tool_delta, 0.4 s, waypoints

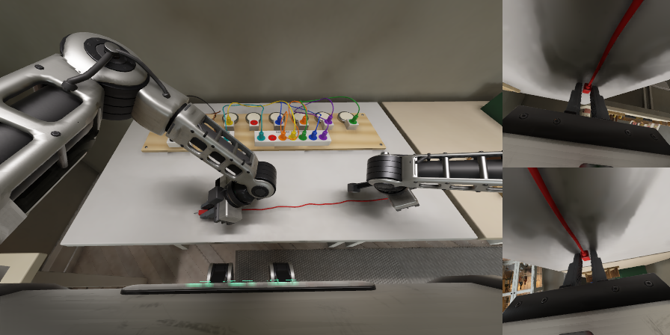R 436 449 212, 71 70 5, -7 0 100, 17. L -126 449 167, -71 70 -6, 8 0 -100, 17. Base. Head -1 55. Camera 464, 0 82 57, 100 0 0

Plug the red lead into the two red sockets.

R501500501499501500483 L501500501500502499483 B500500500
